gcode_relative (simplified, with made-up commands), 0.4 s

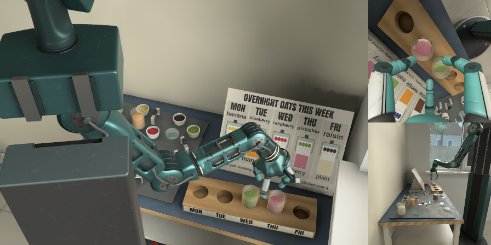R 202 -479 935, 0 0 -100, 1 100 0, 65, tips 0 -41 152, 35 20 152, -35 20 152. Base. Camera -588 -162 2012, 71 -5 -70, -9 -100 -2

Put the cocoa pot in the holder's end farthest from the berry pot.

G91 G1 X42.8 Y80.3 Z5.3 A0.0 B0.0 C0.0 S68.8
M100 (thumb) 0.0 1.5 0.0
